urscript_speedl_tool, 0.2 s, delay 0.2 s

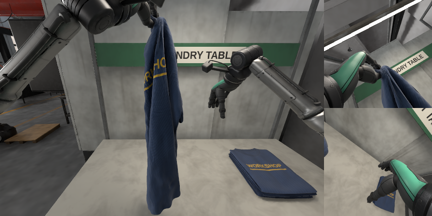R 221 179 489, 0 100 0, 0 0 100, 96, tips 15 -12 123, 21 106 124, 4 106 125, -13 107 122, -28 104 102. L -23 -113 425, 32 35 88, -12 94 -33, 1, tips 15 -35 125, 22 -52 126, 9 -51 126, -12 -47 122, -28 -87 110. Base. Head 0 17. Camera 643, 0 33 94, 100 0 0

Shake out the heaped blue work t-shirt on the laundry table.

speedl(in_tool([0.000, 0.000, 0.000, 0.00, 0.00, 0.00]), a=5) # right
rq_move(0) # right
set_thumb([0.000, 0.000, 0.000]) # right
set_index([0.000, 0.000, 0.000]) # right
set_middle([0.000, 0.000, 0.000]) # right
set_ring([0.000, 0.000, 0.000]) # right
set_little([0.000, 0.000, 0.000]) # right
speedl(in_tool([0.000, 0.000, 0.000, 0.00, 0.00, 0.00]), a=5) # left
rq_move(255) # left
set_thumb([0.000, 0.000, 0.000]) # left
set_index([0.000, 0.000, 0.000]) # left
set_middle([0.000, 0.000, 0.000]) # left
set_ring([0.000, 0.000, 0.000]) # left
set_little([0.000, 0.000, 0.000]) # left
set_base([0.000, 0.000, 0.00])
set_head([0.00, 0.00])
